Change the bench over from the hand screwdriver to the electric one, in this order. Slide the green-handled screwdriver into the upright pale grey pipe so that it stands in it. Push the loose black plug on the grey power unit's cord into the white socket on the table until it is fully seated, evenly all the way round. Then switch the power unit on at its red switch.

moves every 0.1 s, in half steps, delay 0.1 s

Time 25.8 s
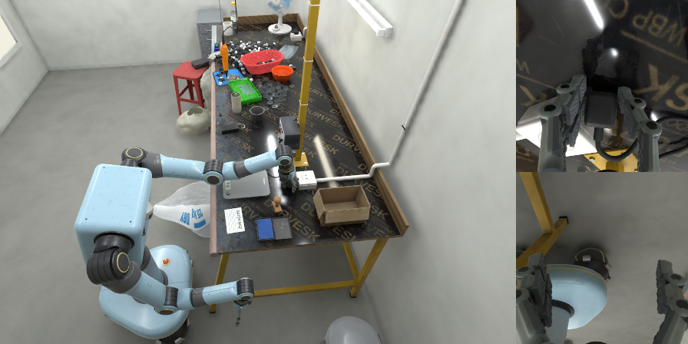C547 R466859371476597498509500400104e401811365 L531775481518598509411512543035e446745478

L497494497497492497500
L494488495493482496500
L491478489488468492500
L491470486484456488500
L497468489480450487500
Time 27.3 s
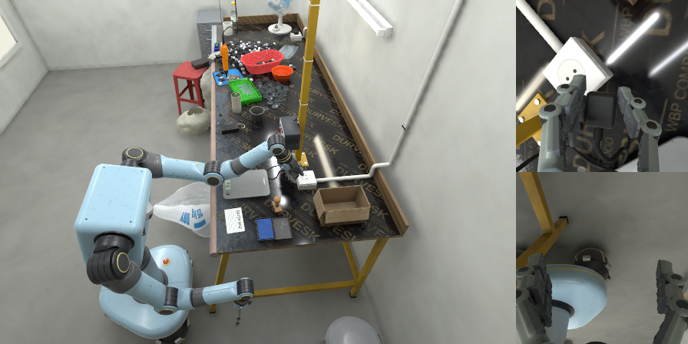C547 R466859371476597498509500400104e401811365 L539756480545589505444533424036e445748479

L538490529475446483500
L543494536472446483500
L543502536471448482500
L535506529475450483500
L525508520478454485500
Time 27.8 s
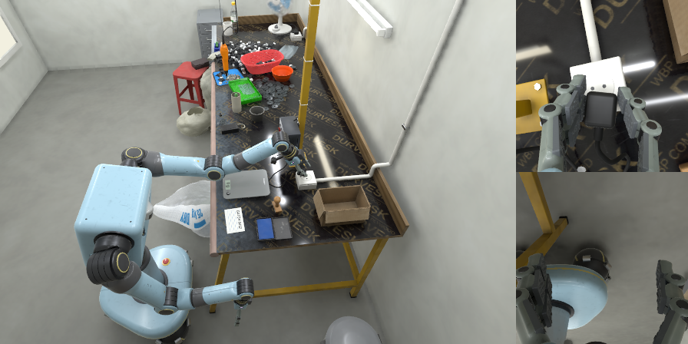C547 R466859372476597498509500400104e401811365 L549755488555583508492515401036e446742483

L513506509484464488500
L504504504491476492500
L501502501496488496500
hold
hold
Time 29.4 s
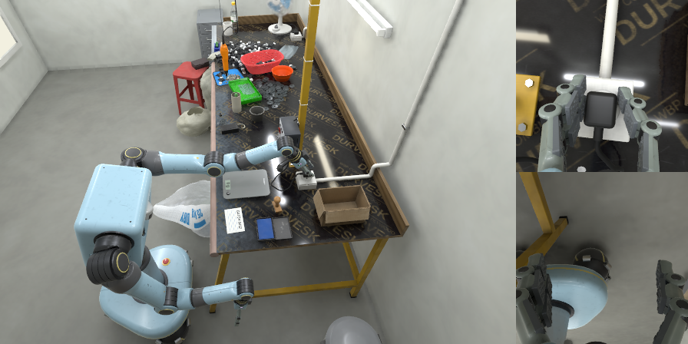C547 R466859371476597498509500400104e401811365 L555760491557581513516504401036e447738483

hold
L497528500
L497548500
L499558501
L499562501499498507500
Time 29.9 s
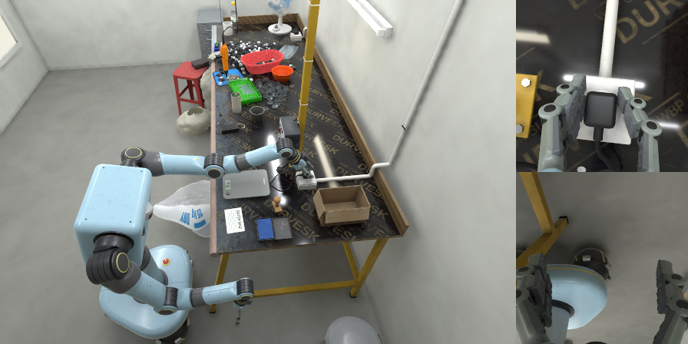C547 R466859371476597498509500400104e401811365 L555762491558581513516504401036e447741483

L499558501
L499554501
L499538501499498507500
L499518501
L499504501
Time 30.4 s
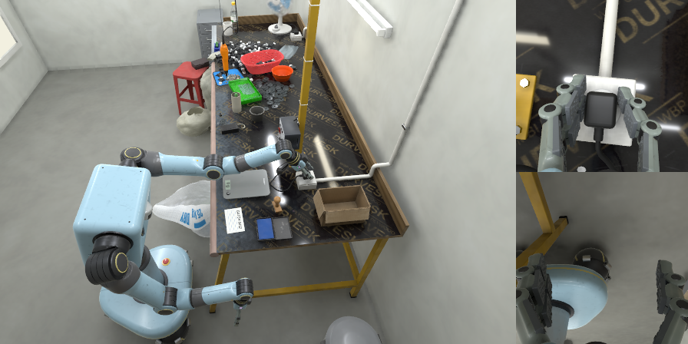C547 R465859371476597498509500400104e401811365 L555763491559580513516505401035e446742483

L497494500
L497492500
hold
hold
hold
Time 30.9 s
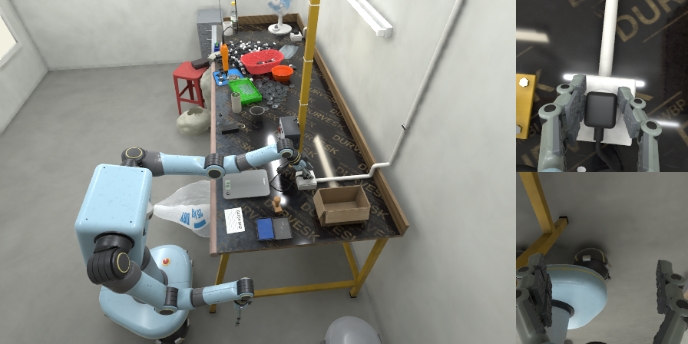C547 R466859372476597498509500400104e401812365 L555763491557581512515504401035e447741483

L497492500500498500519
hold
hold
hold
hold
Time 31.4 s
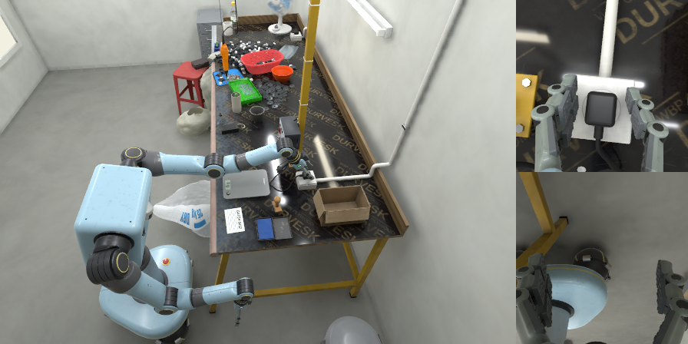C547 R466859371476597498509500400104e401811365 L555762491557581513516504401055e447740483

hold
L494500500
L489500498500502500500
L477494495
L464484492
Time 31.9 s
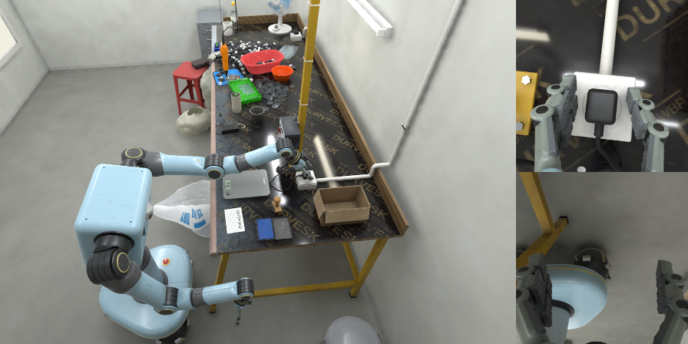C547 R466859371476597498509500400104e401811365 L554762491557581512516504401055e446742483

L463482490
L471486493
L483492495
hold
hold
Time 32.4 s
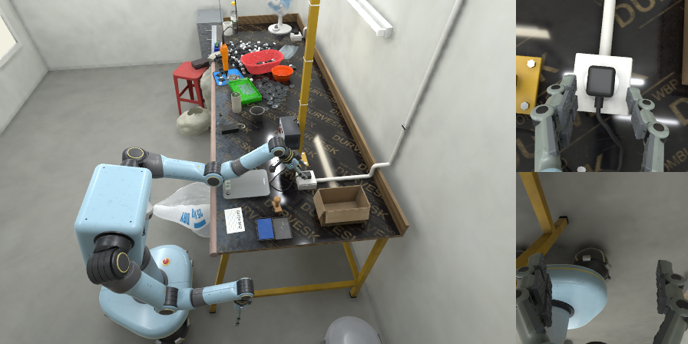C547 R466859372476597498509500400104e401811365 L547759490557581512515504401055e445752482

hold
R500494500 L500492500
R501480501e500482500 L497476500e497478500
R503462500501500499500e500462500 L497458500500500497500e492456500
R503448500e500450500 L497444500e492438500
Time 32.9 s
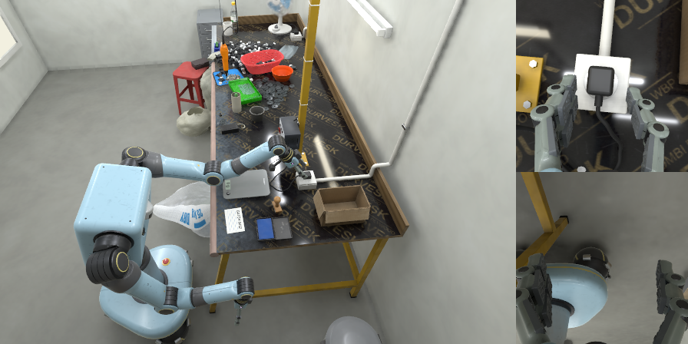C547 R466856372476597498509501400104e401810365 L547756489557581512515504401055e445750482

R499446499e500452500 L497444500e492434500
R499452499e499454501 L499452501e492438500
R497460500e499454501 L500460500e492442500
R497462500e499454501 L500464500e492444500
R497464500e497454500 L500468500e492446500
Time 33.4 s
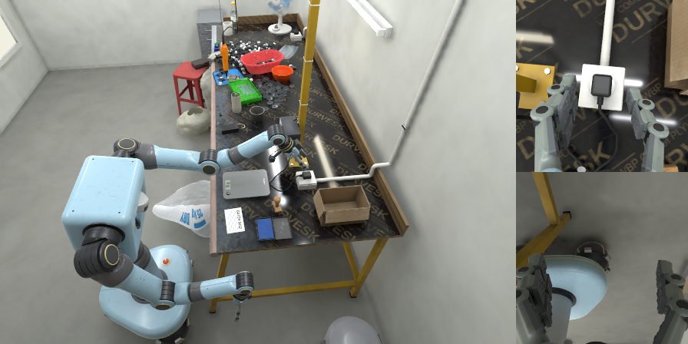C547 R466843372477597499509501400104e401797365 L546742489558581512515504401055e442733482

R497476500e497456500 L500478500501500501500e492452500
R497492500499500501500 L499496499
R499500499
L500504500499500501500
R500496500
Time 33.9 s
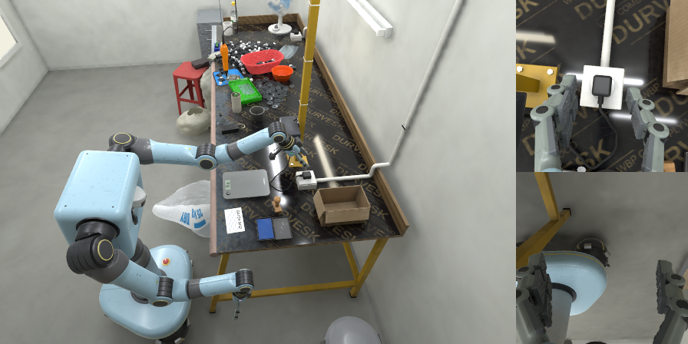C547 R466840371476597498509500400104e401789365 L547740489557581513515505401055e440724482

hold
L496496502
L483494504500500497500
L462492506498502496500
L437490510500504494500
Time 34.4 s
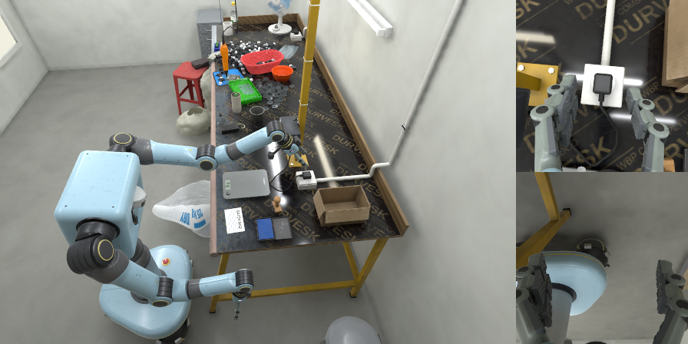C547 R466839371476597498509500400104e401789365 L544739490558581512515504401055e440726482

L414488514500504492500
L399486516498504490500
L393486519497506492500
L401486529498506493500
L414490544498504496500
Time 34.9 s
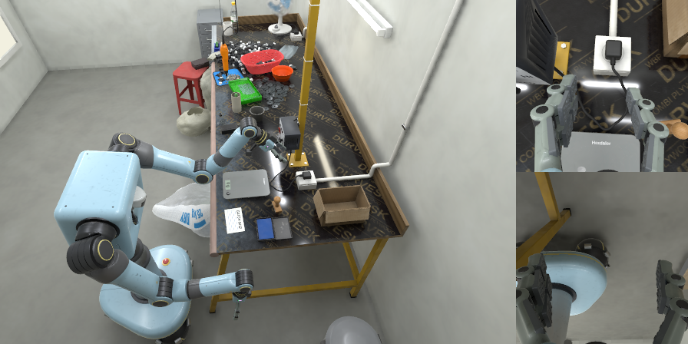C547 R466839371476597498509500400104e401789365 L519735494565575508511501401055e431751485

L439496567499502499500
L462502587499502499500
L477504603
L484504610
L487504607
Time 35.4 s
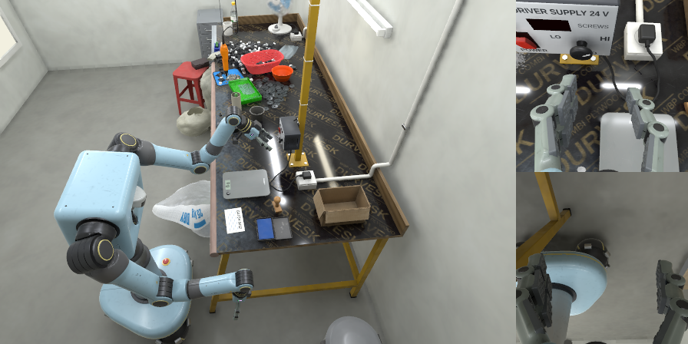C547 R466839371476597498509500400104e401789365 L507735519567574506509500400055e421757513

L489504595
L492502571
L495500544
L497500519
hold
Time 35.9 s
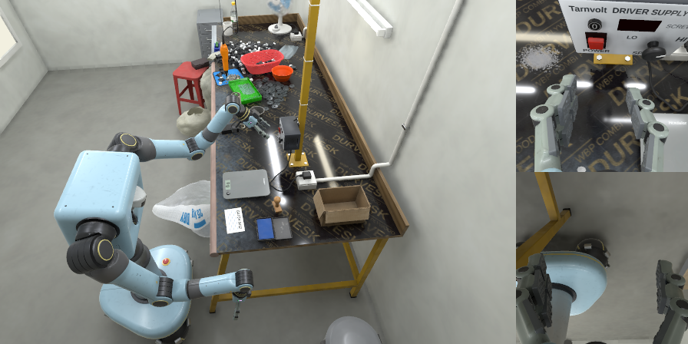C547 R466839371476597498509500400104e401789365 L505736535567574506509500400055e415754526

hold
L500498500500500500460
L507498501500500500460
L517500502500500500460
L524500500500500500460
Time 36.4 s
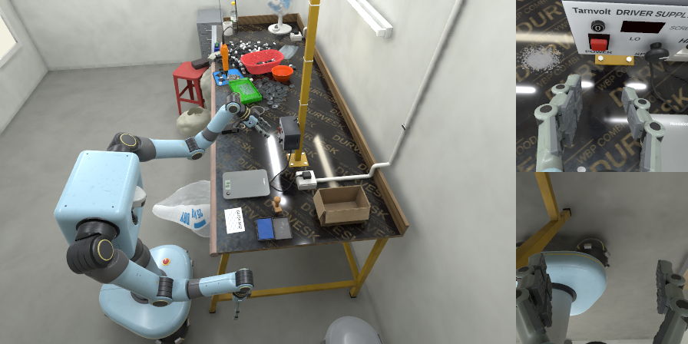C547 R466839372476597498509500400104e401789365 L507736536567574506509500400033e416753526

L526498502500500500467
L524498503
L523498502
L520498502
L517498502
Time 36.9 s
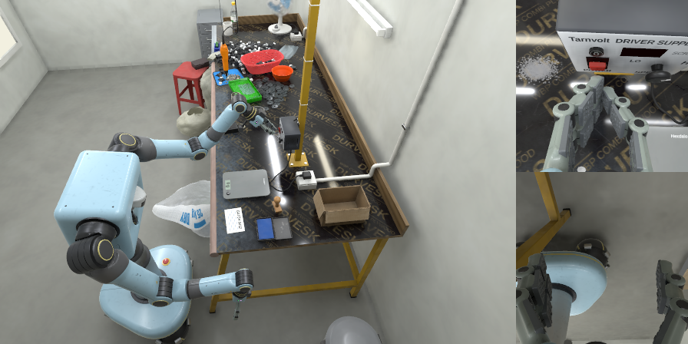C547 R466839371476597498509500400104e401789365 L513736536567574506509500400000e419750523

L516498501
L514498499
L510500501
hold
hold
L490500499501500499540
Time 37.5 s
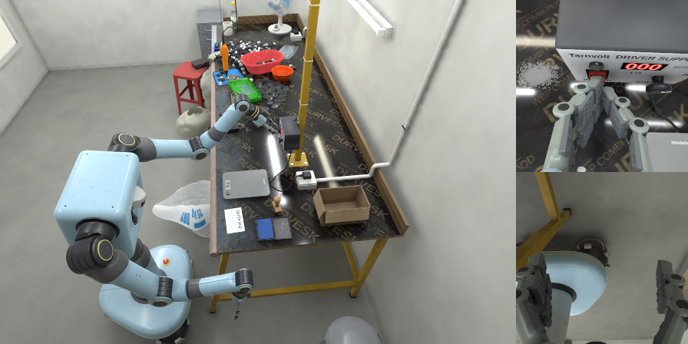C547 R466839371476597498509500400104e401789365 L516736536567574506509500400000e421749522

L473500497501500499540
L445494496500500500540
L425486494500500500540
L427488494500500500540
L443492494499500501540
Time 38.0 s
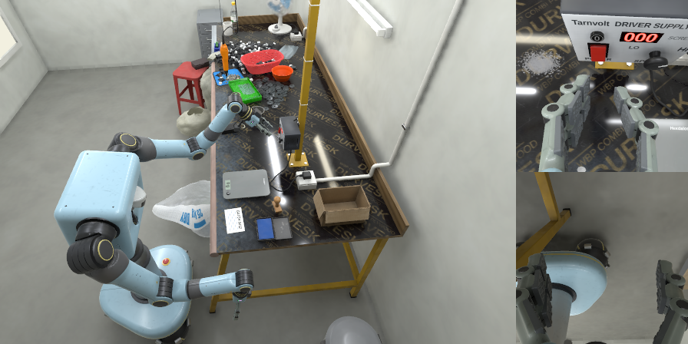C547 R466839371476597498509500400104e401789365 L506735535567574507509500400035e415753527

L469494496499500501540
hold
L499500499
hold
hold
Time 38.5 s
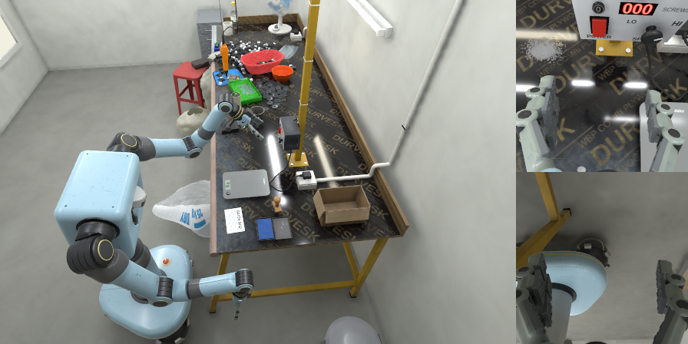C547 R466839371476597498509500400104e401789365 L498734535567574506509500400089e411754531

hold
hold
hold
L497498500
hold
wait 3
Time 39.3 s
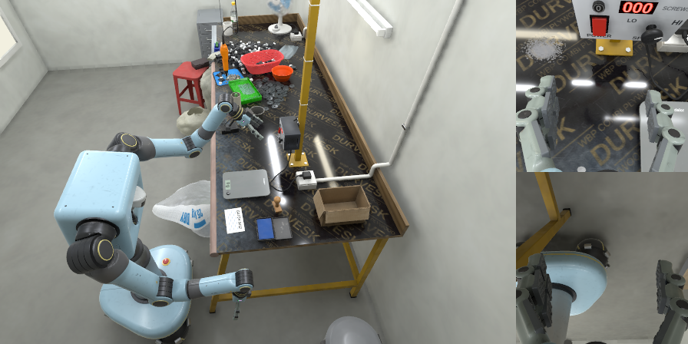C547 R466839372476597498509500400104e401789365 L498734535567574506509500400089e410754531

hold
hold
hold
hold
hold
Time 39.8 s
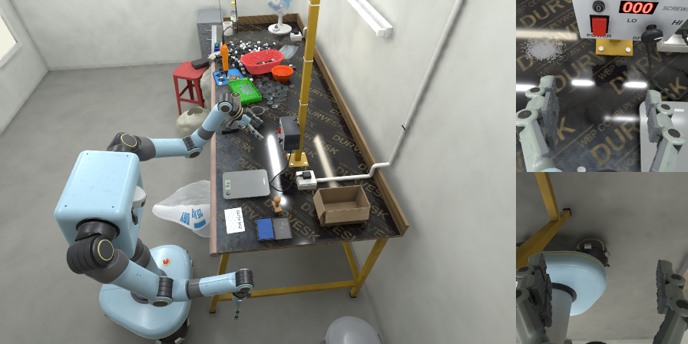C547 R466839371476597498509500400104e401789365 L498734535567574506509500400089e410754531

done
